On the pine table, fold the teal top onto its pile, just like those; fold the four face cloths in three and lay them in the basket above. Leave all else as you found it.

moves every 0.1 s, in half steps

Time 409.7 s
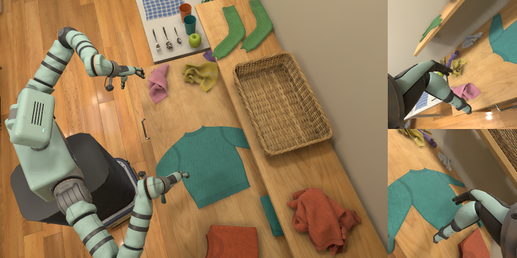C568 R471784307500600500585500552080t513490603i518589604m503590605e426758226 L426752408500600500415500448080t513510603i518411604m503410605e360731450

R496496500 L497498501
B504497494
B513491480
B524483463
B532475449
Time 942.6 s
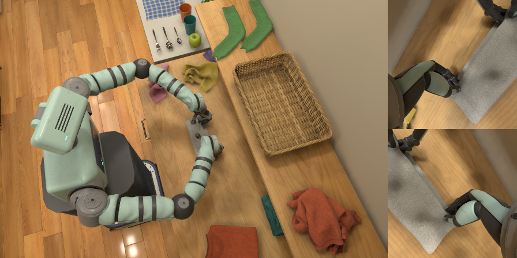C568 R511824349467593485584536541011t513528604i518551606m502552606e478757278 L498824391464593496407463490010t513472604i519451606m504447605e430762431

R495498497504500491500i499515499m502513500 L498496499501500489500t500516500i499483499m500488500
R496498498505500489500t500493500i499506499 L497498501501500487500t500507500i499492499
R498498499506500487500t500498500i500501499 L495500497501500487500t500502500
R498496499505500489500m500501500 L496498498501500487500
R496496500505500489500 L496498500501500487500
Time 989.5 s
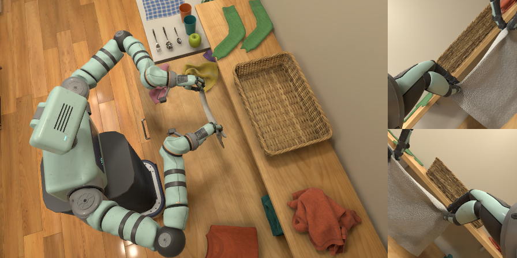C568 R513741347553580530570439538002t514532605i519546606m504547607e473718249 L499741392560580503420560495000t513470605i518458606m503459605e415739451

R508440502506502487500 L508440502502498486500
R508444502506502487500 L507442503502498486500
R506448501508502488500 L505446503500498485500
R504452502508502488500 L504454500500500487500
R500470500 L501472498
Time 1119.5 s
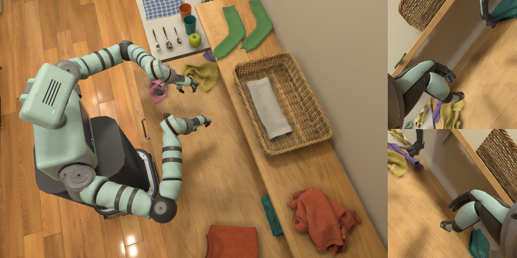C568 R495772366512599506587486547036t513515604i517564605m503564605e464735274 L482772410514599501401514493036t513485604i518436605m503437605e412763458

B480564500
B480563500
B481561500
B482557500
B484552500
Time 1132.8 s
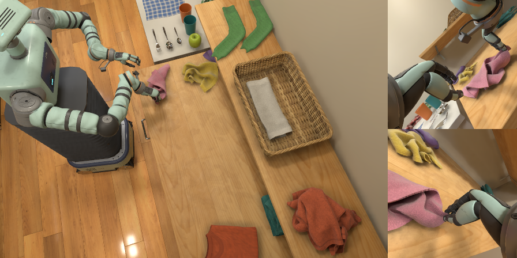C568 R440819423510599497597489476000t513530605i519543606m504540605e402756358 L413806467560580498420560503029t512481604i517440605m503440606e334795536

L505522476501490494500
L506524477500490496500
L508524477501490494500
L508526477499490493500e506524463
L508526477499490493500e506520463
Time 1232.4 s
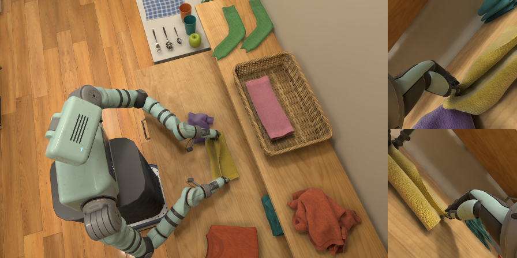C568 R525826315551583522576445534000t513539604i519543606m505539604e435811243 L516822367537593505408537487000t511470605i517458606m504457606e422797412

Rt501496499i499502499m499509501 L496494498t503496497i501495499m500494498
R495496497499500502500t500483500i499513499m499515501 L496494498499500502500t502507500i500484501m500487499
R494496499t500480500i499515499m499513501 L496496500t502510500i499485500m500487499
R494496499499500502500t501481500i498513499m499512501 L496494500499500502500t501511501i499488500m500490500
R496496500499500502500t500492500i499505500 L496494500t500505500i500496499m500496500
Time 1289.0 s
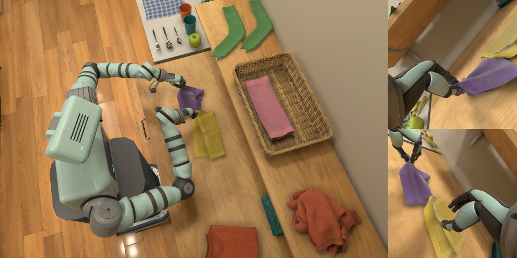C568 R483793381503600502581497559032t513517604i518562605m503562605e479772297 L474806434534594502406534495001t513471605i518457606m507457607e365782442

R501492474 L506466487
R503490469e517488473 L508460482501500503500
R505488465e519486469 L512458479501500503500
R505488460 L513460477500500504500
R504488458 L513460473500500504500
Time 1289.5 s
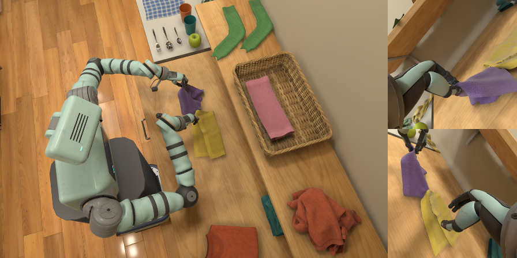C568 R484791373503600502581496559032t513517604i518562605m503562605e482771289 L477797430531595502405532495001t513471605i518457606m507457607e371778446

R506488452 L516460465500500504500
R508488449 L520460461500500504500
R510488445500500500500 L520462456497500505500e557494504
R511488443 L520468456499500506500i498519491
R510490445 L520476456500502504500
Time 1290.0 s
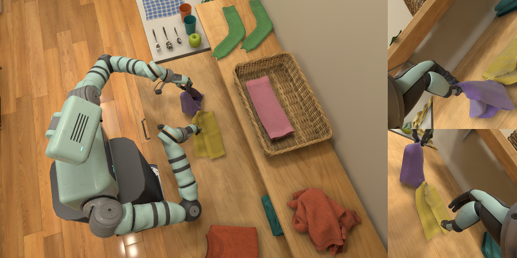C568 R487789360503600502581496559032t513517604i518562605m503562605e485772277 L482788419526596502404527494001t513471605i518457606m507457606e385776448

R509492447 L518480460498502504500
R508492449 L515484463498500504500
R509492451 L514486465500500504500
R508494453 L513490466500500504500
R509494456 L512492470
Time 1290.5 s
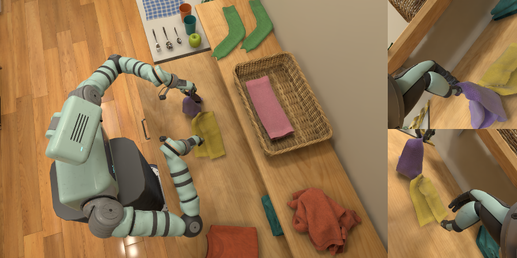C568 R490787345503600502581496559032t513517604i518562605m503562605e486771264 L487785409522598501403522495001t513471605i518457606m507457606e397775447

R507496461 L510492474499500502500
R503496469 L507494479
R502496481 L503496488499500502500
hold
hold
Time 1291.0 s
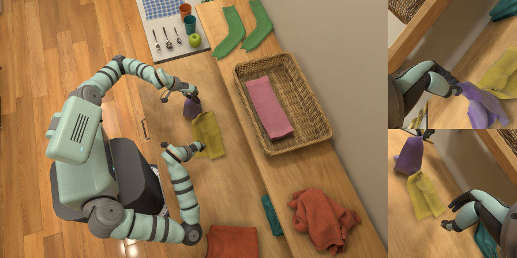C568 R491787340503600502581497559032t513517604i518562605m503562605e485771257 L489784405521598501402521494001t513471605i518457606m507457606e402774446

hold
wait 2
L498498499
hold
hold
R500496491 L507500490502506501500
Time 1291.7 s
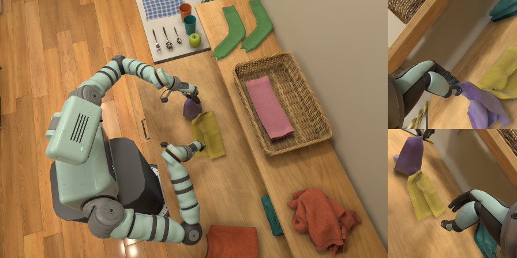C568 R491787340503600502581497559032t513517604i518562605m503562605e486771257 L489785406521598501402521495001t513471605i518457606m507457606e402775446

R502494481 L518502480501514503500
R502494477 L522504475501518503500
R503494475 L525506474501518503500
R503492475 L523508473499518502500
R503494475 L521512472499520502500
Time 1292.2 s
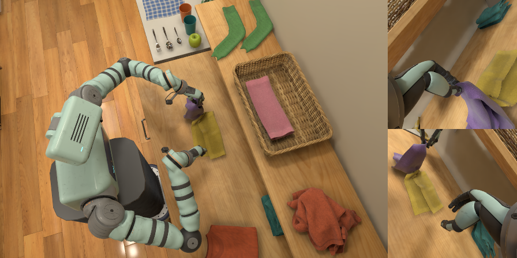C568 R492786334503600502581496559032t513517604i518562605m503562605e485770251 L496788399518598498402518512001t514471605i518457606m507457606e408776443

R502494477 L522516471501520503500
R502494477e492506479 L522518471501518503500
R504494478 L520522470499518502500
R504496478 L519526469499518502500
R503496479 L518530466501518503500
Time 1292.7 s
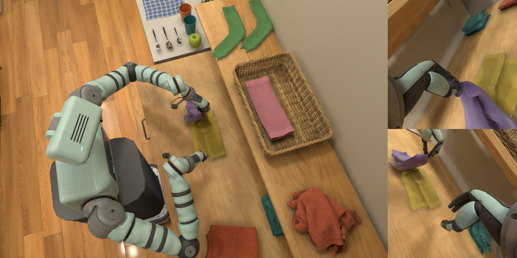C568 R494785328503600502581496559032t513517604i518562605m503562605e483770245 L502795391514599495406515529001t514471605i518457606m507458606e414779438

R501496478 L517532468501518503500
R502494481 L515534472501516503500
R500494485 L514534474501516503500e517520473
R500496487 L513534473501516503500
R499496488 L512536475503514503500
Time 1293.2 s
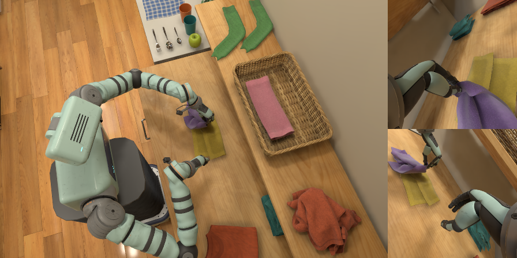C568 R494785323503600502581497559032t513517604i518562605m503562605e481769240 L506805383510599495411512544001t514472605i518457606m507458606e419783432

R500496491 L510536478503514503500
R500496491 L509536480503514503500
R500496491 L506536483505512504500
R499496493 L503534484504510506500
R499496493 L504530486504508506500
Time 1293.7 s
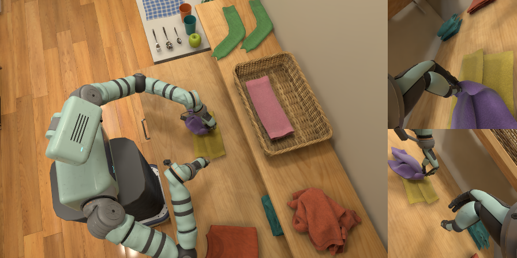C568 R495785321503600502581497559032t513517604i518562605m503562605e480769237 L508816378505600497416506554001t514472605i518458606m507458606e423785427

L503530488504508506500
R500498496 L502528490504508506500
R500498496 L500524491504506506500
L497514497
L498502499
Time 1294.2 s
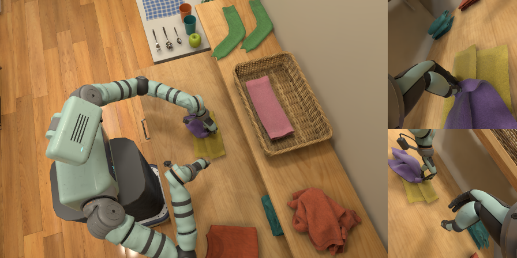C568 R495785320503600502581497559032t513517604i518562605m503562605e480769236 L509823376500600500419500558001t514472605i518458606m507458606e426786423

hold
hold
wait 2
L501498498t501476490i498516493m497508495
L504498495t500488495i499504497m497499498
Lt499502499i500488501m498488500
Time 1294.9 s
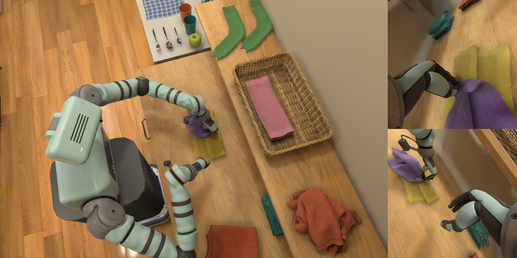C568 R495785320503600502581497559032t513517604i518562605m503562605e480769236 L510823376500600500419500558003t513472605i517457606m504456605e427786423

L500496500t499507500i500484501m499486500
Lt499508500i500483499m499486499
Li500491498m500493499
Lt500503500i500498499
Lt500501500
hold
Li500501500
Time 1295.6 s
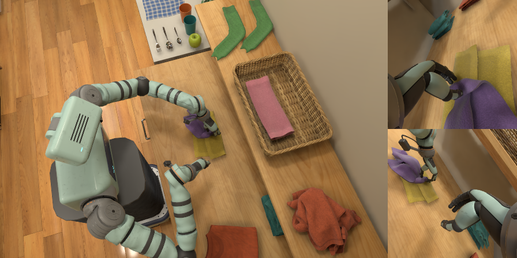C568 R495785320503600502581497559032t513517604i518562605m503562605e480769236 L510823376500600500419500558025t513479604i518442605m504442605e427786423

R497498501 L498494499
R495500511 L497472501499502497500
R494502523 L497450503497502497500
R492504532 L494444508496500494500
R489504534 L490448517495500491500
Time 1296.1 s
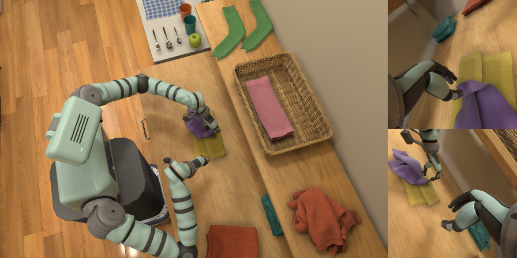C568 R494786324503600502581497559032t513517604i518562605m503562605e481770240 L510814377503600498419503559024t513479604i518442605m504442605e427783425

R489506534 L481450536492502490500
R488506536e506516540 L473452554491504487500
R488506536 L468462569488504483500m500501501
R488506536 L464474578486504483500e430510536
R489504534 L463486580486506483500
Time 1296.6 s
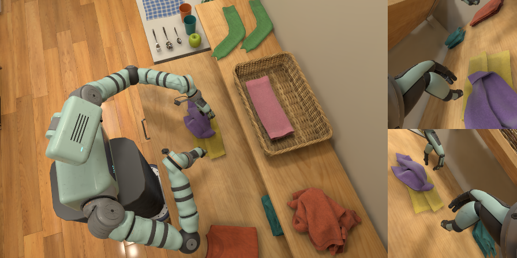C568 R492788334503600502581497559032t513517604i518562605m503562605e484772251 L503804392516598488422520560024t513479604i518442605m504442605e413782436

R491504529500498500500 L464496578486506483500
R492504527500496500500 L464498578484504482500
R492504527 L463500580484504482500
R492504527501496498500 L464500578484504482500
R492506527502496501500 L466502575484504482500
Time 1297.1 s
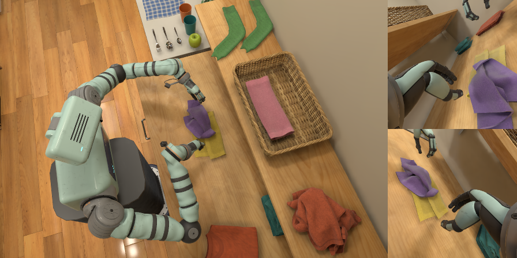C568 R490790343503600502579497561032t513517604i518562605m503562605e484774259 L494803414532591473431542558024t513479604i518442605m504443606e394786441

R494506528502496501500 L468506569486504483500
R494508528500496500500 L470512565486504483500
R494508528500494500500 L471520559486506483500
R494508528 L473524554487506485500
R493508525501496498500 L476524546487504485500
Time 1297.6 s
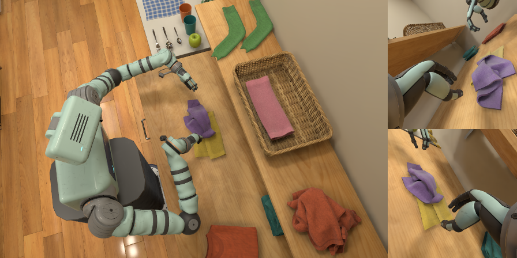C568 R489793351502600502577497564032t513517604i518562605m503562605e484775267 L487808432544579458442561554024t513479604i518442605m504443606e388791438

R494506522501496498500 L480522539489502486500
R497502512 L487512523494502493500
R497500501
hold
hold
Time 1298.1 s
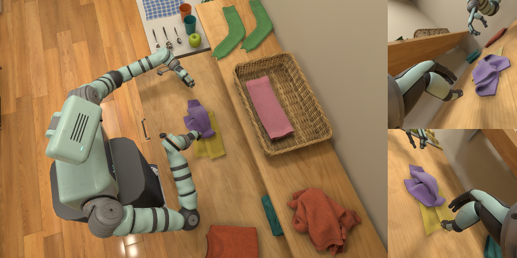C568 R488795355503600502575497565032t513517604i518562605m503562605e483776269 L484811437549574453447567551024t513479604i518442605m504443606e389792436

hold
hold
R499506511500498500500t500504500i500496500m500495500 L503500488505498504500t500495500i500504500m500506500
R500516524500496500500 L510500478507496508500
R500522529500496500500t500504500i500496500 L512500475508494510500t500495500i500505500m500506499
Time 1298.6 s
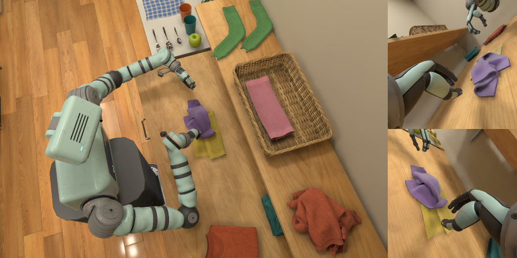C568 R488797358503600502574497567025t513520604i518559605m503558605e483777271 L486812435546578457443563553016t513475604i518446605m504448606e389792436

R499524530502496501500t500503500i500496500m500495500 L513500471510492511500t500496500i500505500m500506499
R499526535t500503500i500496500 L514502469512492512500t500496500i500505500m500505500
R500528538501496498500i500496500m500495500 L513504466512492512500t500496500i500505500m500505500
R500530539501496498500t500503500i500496500m500495500 L516504465511492514500t500496500i500505500m500505500
R500532542502496501500t500503500i500496500m500495500 L516504465512492517500t500495500i500505500m500505500
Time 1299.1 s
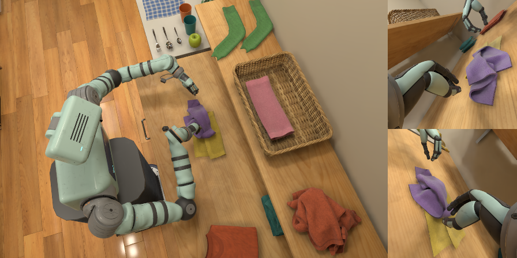C568 R488806369502600502572497569015t513524604i518553605m503551605e480780279 L490814427538587470431549554003t513470605i518453606m504455605e388791437

R501532547502496501500t500503500i500496500m500495500 L517506464514492517500t500495500i500505500
R502530549501496498500t500503500i500495500m500495500 L518508460514492517500t500495500i500505500
R502530549t500503500i500495500m500495500 L518508462512492517500t500498500i500502500
R502530547503498499500t500503500i500495500m500495500 L517508464512492517500t501493498i500506498m500503499
R502530538502496501500t500503500i500495500m500496500 L515510467512492517500t502484493i499512495m500506497
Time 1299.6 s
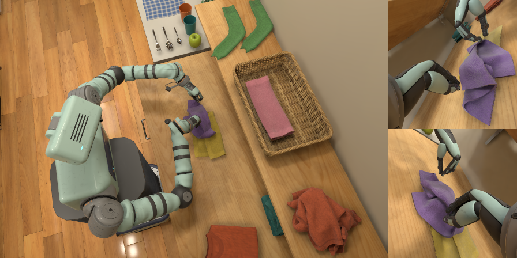C568 R490816383502600502570497572004t513528604i518546605m503543605e477781290 L494818418525596484421530553000t513465605i518457606m504459605e393787440

R502532529t500504500i500495500 L513514473511492518500t502483493i499512495
R502534519 L509520480510492516500t501493497i499506498m500502499
R500534509t500504501 L507526485509494515500t501498499i498502499m500499500
R498534504t500504500i500496499m500497500 L505530489509496515500t500500499i498501500e524508487
R499532502t500505500i500496499m500496500 L503530493508496512500t500497499i499502499
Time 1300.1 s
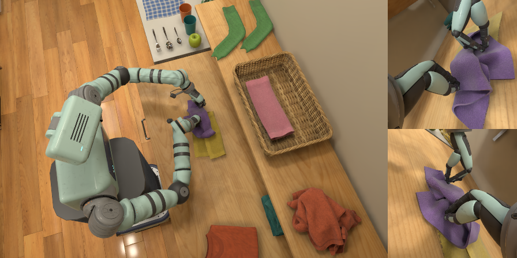C568 R490826387502600502569497572000t513533605i518542605m503540605e473783294 L497826414511599493414513550000t512466604i518459605m503459605e400787438

R500520500501500498500t500506500i500496499 L502516496t501487496i499508497m501505499
Rt500506500 L499504497t503479491i499513494m501508497
Rt500507499 Lt504476489i498515493m501509496
Rt501512496i499492497m501496498 L498498499502500501500
Rt502522491i497487493m501494496
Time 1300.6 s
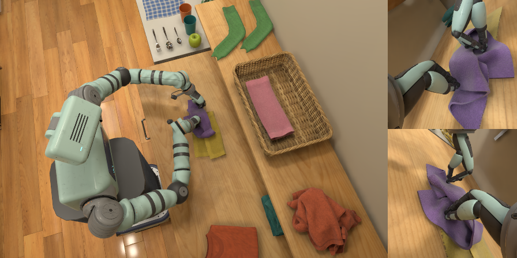C568 R490828388503600502569496572000t512536605i519540605m504537605e472784295 L497827414509599495414510550000t510460603i517463604m502460605e401787437

Rt504529487i496483491m501492495 L499498497
Lm503509495
Lt505480490
L501498498
L509500500500498500500
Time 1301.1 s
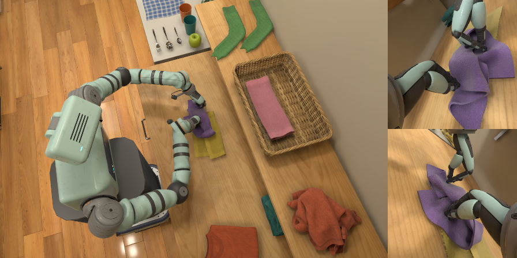C568 R490828388503600502569496572000t512541604i519538604m503537605e472784295 L497827414509599495414510549000t510460603i517463604m502461605e402787437

L517502501
L519502502500496500500t505480490
L521504503
L523506502500498500500
L525506503500498500500
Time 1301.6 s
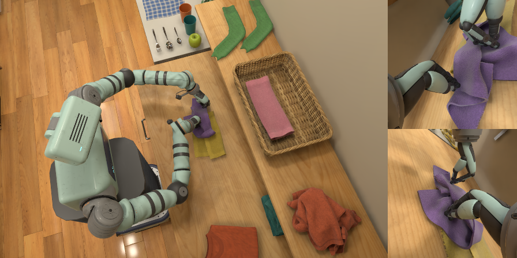C568 R490828388503600502569496572000t512541604i519538604m503537605e472784295 L503828415509599495412510547000t510460603i517464603m502461605e406787435

L527508504501496498500
L530506503501496498500
L531506503
L531506503500496500500
L531506503499496497500
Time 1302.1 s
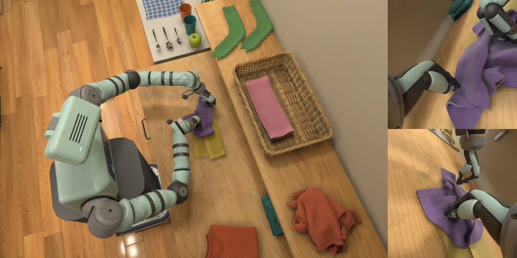C568 R490828388503600502569496572000t512541604i519538604m503537605e472784295 L511828416510599495411511544000t510460603i517464603m502461605e414786432

L532506502499496497500i498511494
L532506502
L533506500499498497500
Rt504522489 L533506500500496496500
L534506498
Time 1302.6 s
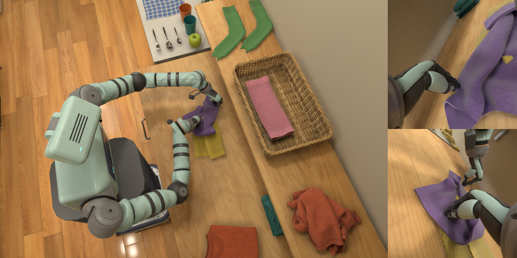C568 R490828388503600502569496572000t512541604i519538604m503537605e472784295 L520828417513599494410514542000t510460603i517465603m502461605e421785428

L532506497499496497500
L530502496
L528500495500496496500
L528500495500496496500
L526498496500498496500
